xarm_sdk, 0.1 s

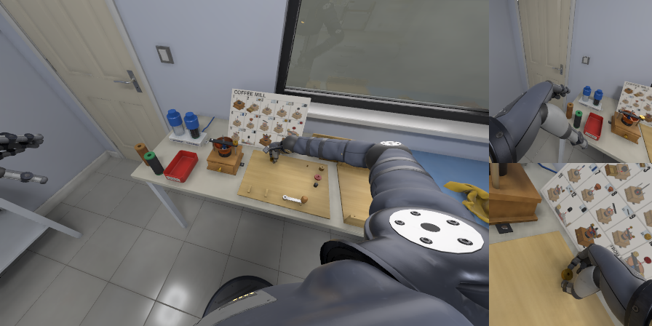R 605 -413 23, 0 0 -100, 99 -16 0, 14, tips 15 27 124, 15 68 125, 7 44 74, -10 40 66, -21 39 60. L 542 296 401, 28 -70 -65, -95 -12 -28, 96, tips 15 12 123, 21 -106 124, 4 -106 125, -13 -107 122, -28 -104 102. Base. Head -24 49. Camera 121 -32 672, 60 -27 -75, -41 -91 0
right.set_servo_cartesian([605.1, -412.7, 22.9, 180.0, 0.0, 80.9])
right.set_gripper_position(126)
right.move_thumb(15.0, 26.7, 124.1)
right.move_index(14.9, 67.9, 125.3)
right.move_middle(6.6, 44.0, 73.8)
right.move_ring(-9.5, 40.2, 66.1)
right.move_little(-21.5, 39.1, 60.1)
left.set_servo_cartesian([541.6, 295.8, 401.2, -156.6, -44.6, -99.6])
left.set_gripper_position(850)
left.move_thumb(15.0, 12.0, 123.1)
left.move_index(21.1, -105.6, 124.2)
left.move_middle(4.0, -106.2, 125.3)
left.move_ring(-12.6, -106.9, 121.5)
left.move_little(-28.1, -104.4, 102.2)
base.move(0.0, 0.0, 0.0)
head.move(-23.9, 48.9)

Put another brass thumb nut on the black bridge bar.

right.set_servo_cartesian([604.8, -412.6, 22.9, 180.0, 0.0, 80.9])
right.set_gripper_position(86)
right.move_thumb(15.0, 29.7, 124.1)
right.move_index(14.9, 63.0, 125.3)
right.move_middle(6.6, 44.0, 73.9)
right.move_ring(-9.5, 40.1, 66.1)
right.move_little(-21.1, 39.8, 59.7)
base.move(0.1, 0.0, 0.0)
